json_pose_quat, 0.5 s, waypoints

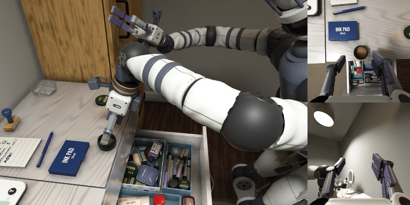R 574 -36 602, 46 66 59, 84 -54 -4, 74. L 583 168 366, 34 -2 -94, -3 -100 1, 72. Camera 409 630 812, 9 -80 -60, -99 -12 1
{"right": {"position": [0.574, -0.036, 0.602], "rotation": [0.433, -0.406, -0.201, -0.779], "gripper": 0.074}, "left": {"position": [0.583, 0.168, 0.366], "rotation": [0.008, 0.985, -0.014, 0.172], "gripper": 0.072}}

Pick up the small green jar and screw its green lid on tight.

{"right": {"position": [0.569, -0.037, 0.581], "rotation": [0.437, -0.342, -0.176, -0.813]}, "left": {"position": [0.587, 0.159, 0.352], "rotation": [-0.001, 0.984, 0.007, 0.176]}}
